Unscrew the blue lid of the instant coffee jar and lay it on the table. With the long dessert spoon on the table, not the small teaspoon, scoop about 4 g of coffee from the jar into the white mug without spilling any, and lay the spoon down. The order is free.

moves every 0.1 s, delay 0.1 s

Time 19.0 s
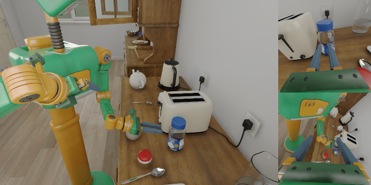C529 R459566363512557581588457518080e406557317 L529631392596526506506500400020e454612438

L499500501500500500540
L500500501500500500540
L500500501500500500526
hold
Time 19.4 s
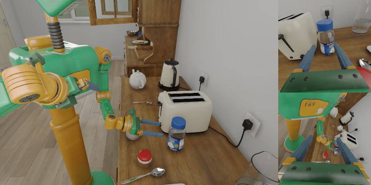C529 R459566363512557581588457518080e406557317 L529631392596527505506500400066e453612438

hold
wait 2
L502501501
L506503501499500500500
L511505500
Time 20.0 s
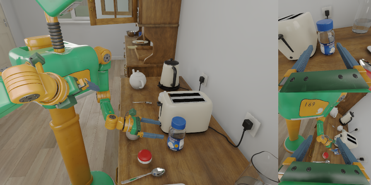C529 R459566363512557581588457518080e406557317 L530632392596527506506500400080e454612438

L518509499498500500500
L523512499497500500500
L524512499497500500500
L520510499
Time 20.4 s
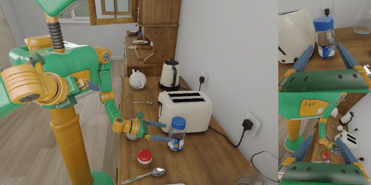C529 R459566363512557581588457518080e406557317 L538636391596526505506497400080e459611436

L514507499
L508504500499500500500
hold
L500500501
